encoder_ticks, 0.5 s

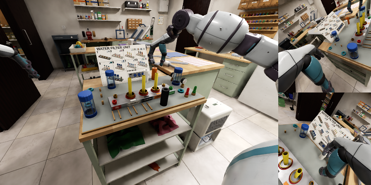R joints 6 95 50 99 91 -72 13, 683 -594 202, 0 2 -100, 100 2 0, 49, tips 21 23 153, 34 93 155, 9 93 154. L joints 114 29 -43 95 75 -94 7, 797 49 226, 0 -1 -100, -65 76 -1, 119, tips 21 14 152, 30 -130 154, 6 -130 154. Torso joints 281. Camera 245 -59 393, 64 -56 -52, -66 -75 0
2111,3133,2620,3172,3083,1224,2191,49,21,23,153,34,93,155,9,93,154,3343,2373,1556,3124,2900,982,2123,119,21,14,152,30,-130,154,6,-130,154,281

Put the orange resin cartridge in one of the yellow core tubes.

1967,3239,2643,2935,3190,1333,2030,54,22,21,153,34,95,155,9,96,154,3343,2373,1556,3124,2900,982,2123,119,21,13,152,30,-130,154,6,-130,154,282
